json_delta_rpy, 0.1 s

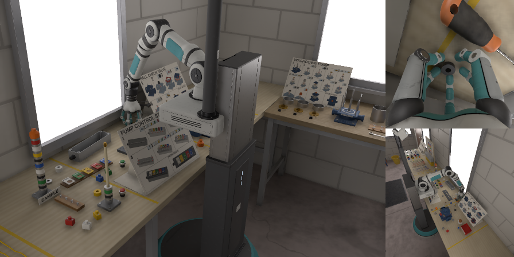R 610 -144 795, 0 0 -100, 32 95 0, 44, tips 0 -30 147, 29 -9 147, 18 24 147, -18 25 147, -28 -9 147. Base. Camera -692 1415 1744, 45 -78 -43, -86 -51 4

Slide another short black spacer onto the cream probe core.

{"arm": {"position": {"x": 0.2, "y": -0.2, "z": -1.1}, "grip": 0.22, "thumb": {"thumb_x": 0.0, "thumb_y": 1.9, "thumb_z": 0.0}, "index": {"index_x": -1.5, "index_y": 0.7, "index_z": 0.1}, "middle": {"middle_x": -0.9, "middle_y": -1.3, "middle_z": 0.1}, "ring": {"ring_x": 0.8, "ring_y": -1.0, "ring_z": 0.0}, "little": {"little_x": 1.5, "little_y": -0.3, "little_z": 0.1}}}
